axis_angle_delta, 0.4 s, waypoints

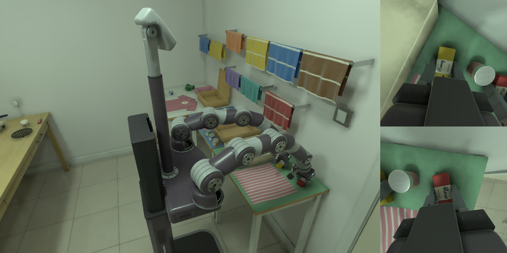R 660 -89 16, 33 11 -94, 32 -95 0, 38. L 644 74 16, 31 12 -94, 36 -93 0, 42. Base. Camera -153 -785 927, 23 83 -50, 95 -29 -6

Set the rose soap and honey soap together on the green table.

right position: 0.0 0.0 -0.2; gripper: 3.0
left position: 0.0 0.0 -0.3; gripper: 3.1
base: 0.0 0.0 0.0
